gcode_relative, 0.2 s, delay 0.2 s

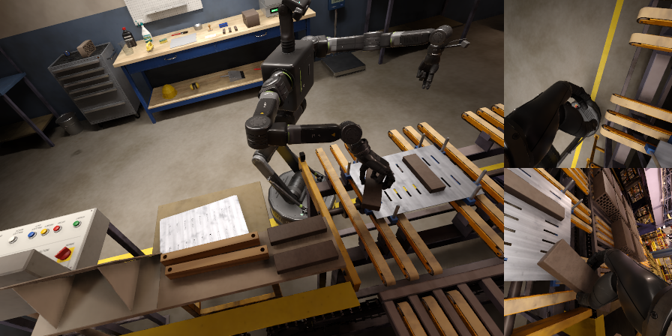R 491 -466 304, 2 -27 -96, 99 11 -1, 53, tips 16 15 124, 24 83 125, 6 83 125, -10 42 56, -22 42 51. L 606 235 310, -3 -65 -76, 2 -76 65, 28, tips 15 -26 124, 24 -68 125, 6 -68 125, -10 -40 66, -21 -39 59. Base. Camera 504 -1137 1065, -45 55 -70, 87 46 -18

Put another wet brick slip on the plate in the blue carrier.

T1 G91 G1 X21.3 Y54.5 Z-7.3 A-0.1 B0.2 C9.9 S38.1
T2 G91 G1 X0.0 Y0.0 Z0.0 A0.0 B0.0 C0.0 S28.0
